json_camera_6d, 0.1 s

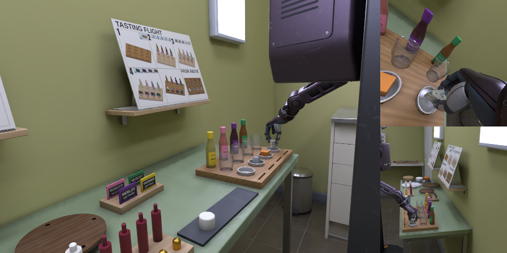R 359 60 1047, 5 98 18, -56 -12 82, 18, tips 13 23 105, 20 54 106, 6 53 105, -9 36 47, -18 35 42. Base. Camera 1178, -4 -98 -18
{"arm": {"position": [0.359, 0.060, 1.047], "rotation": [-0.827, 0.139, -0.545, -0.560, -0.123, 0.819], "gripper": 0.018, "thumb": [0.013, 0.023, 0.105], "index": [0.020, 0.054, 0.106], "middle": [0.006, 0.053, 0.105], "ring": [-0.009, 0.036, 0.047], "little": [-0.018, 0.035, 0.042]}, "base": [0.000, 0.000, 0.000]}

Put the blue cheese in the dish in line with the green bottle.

{"arm": {"position": [0.359, 0.064, 1.047], "rotation": [-0.828, 0.129, -0.546, -0.560, -0.121, 0.820], "gripper": 0.004, "thumb": [0.014, 0.036, 0.101], "index": [0.019, 0.046, 0.103], "middle": [0.005, 0.047, 0.103], "ring": [-0.009, 0.036, 0.047], "little": [-0.018, 0.035, 0.043]}, "base": [0.000, 0.000, 0.000]}
